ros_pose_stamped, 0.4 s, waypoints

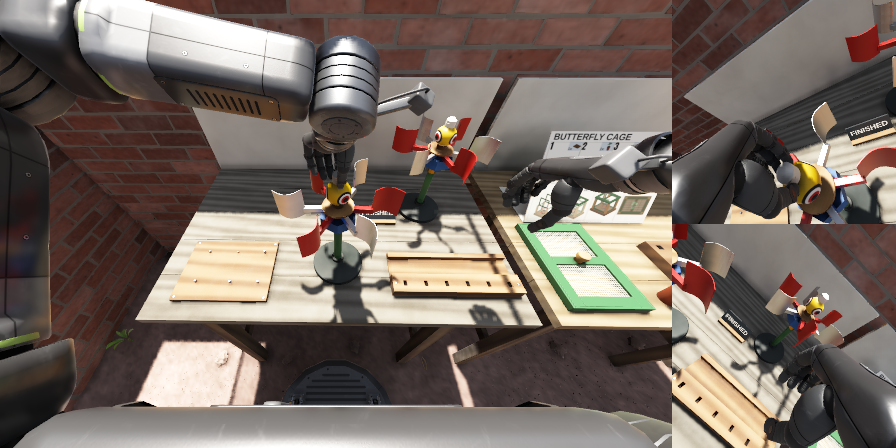R 343 -337 321, -1 0 -100, 99 16 -1, 46, tips 15 16 124, 20 77 125, 4 77 125, -13 78 122, -28 80 109. L 427 -6 336, 4 -3 -100, -97 -25 -3, 19, tips 15 -29 124, 21 -65 126, 4 -61 125, -12 -58 122, -28 -60 109. Base. Head 0 50. Camera 69 -2 616, 64 0 -77, 0 -100 0
right_pose: {position: {x: 0.3428, y: -0.3369, z: 0.3211}, orientation: {x: -0.650, y: -0.760, z: 0.002, w: 0.001}}
right_gripper: {position: 0.0457}
right_thumb: {thumb_x: 0.0151, thumb_y: 0.0163, thumb_z: 0.1243}
right_index: {index_x: 0.0205, index_y: 0.0770, index_z: 0.1251}
right_middle: {middle_x: 0.0041, middle_y: 0.0771, middle_z: 0.1251}
right_ring: {ring_x: -0.0125, ring_y: 0.0777, ring_z: 0.1215}
right_little: {little_x: -0.0279, little_y: 0.0799, little_z: 0.1089}
left_pose: {position: {x: 0.4266, y: -0.0055, z: 0.3358}, orientation: {x: 0.789, y: -0.613, z: 0.024, w: 0.001}}
left_gripper: {position: 0.0185}
left_thumb: {thumb_x: 0.0152, thumb_y: -0.0294, thumb_z: 0.1239}
left_index: {index_x: 0.0213, index_y: -0.0646, index_z: 0.1259}
left_middle: {middle_x: 0.0044, middle_y: -0.0614, middle_z: 0.1252}
left_ring: {ring_x: -0.0121, ring_y: -0.0578, ring_z: 0.1219}
left_little: {little_x: -0.0280, little_y: -0.0597, little_z: 0.1095}
base: {forward: 0.0000, left: 0.0000, turn_left: 0.000}
head: {pan: 0.000, tilt: 0.871}

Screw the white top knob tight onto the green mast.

right_pose: {position: {x: 0.3437, y: -0.3374, z: 0.3205}, orientation: {x: -0.650, y: -0.760, z: -0.001, w: 0.003}}
right_gripper: {position: 0.0455}
right_thumb: {thumb_x: 0.0152, thumb_y: 0.0156, thumb_z: 0.1243}
right_index: {index_x: 0.0204, index_y: 0.0770, index_z: 0.1251}
right_middle: {middle_x: 0.0042, middle_y: 0.0766, middle_z: 0.1250}
right_ring: {ring_x: -0.0125, ring_y: 0.0775, ring_z: 0.1215}
right_little: {little_x: -0.0288, little_y: 0.0792, little_z: 0.1090}
left_pose: {position: {x: 0.4268, y: -0.0068, z: 0.3360}, orientation: {x: 0.438, y: -0.899, z: 0.021, w: 0.012}}
left_gripper: {position: 0.0045}
left_thumb: {thumb_x: 0.0164, thumb_y: -0.0404, thumb_z: 0.1209}
left_index: {index_x: 0.0207, index_y: -0.0562, index_z: 0.1235}
left_middle: {middle_x: 0.0038, middle_y: -0.0597, middle_z: 0.1249}
left_ring: {ring_x: -0.0121, ring_y: -0.0573, ring_z: 0.1219}
left_little: {little_x: -0.0279, little_y: -0.0599, little_z: 0.1095}
base: {forward: 0.0003, left: 0.0001, turn_left: 0.000}
